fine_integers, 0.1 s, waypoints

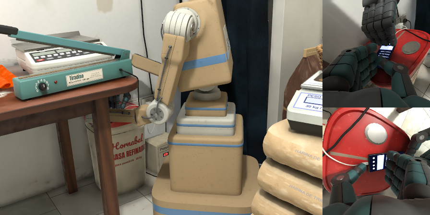R 517 -209 492, 16 32 -93, 38 85 36, 59, tips 0 -45 180, 43 40 183, 14 40 183, -14 40 183, -43 40 183. L 555 -80 496, 21 -93 -29, -92 -9 -38, 0, tips 0 10 180, 43 -8 184, 14 -8 184, -14 -8 184, -43 -8 184. Camera -140 1586 1120, 21 -92 -33, -98 -20 -5
51722,-20946,49180,6298,29369,5455,5914,0,-4459,17981,4273,4035,18307,1424,4035,18307,-1425,4035,18307,-4273,4035,18307,55459,-7982,49563,13834,-16701,14322,0,0,1040,17957,4273,-809,18366,1424,-809,18366,-1424,-809,18366,-4273,-809,18366

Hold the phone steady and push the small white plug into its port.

52004,-20247,48580,6452,29329,5795,5881,0,-4282,18032,4273,4046,18300,1424,4045,18300,-1424,4045,18300,-4273,4045,18300,55353,-8383,49563,13841,-16655,14334,0,0,888,17901,4273,-675,18293,1424,-680,18299,-1424,-680,18299,-4273,-674,18293
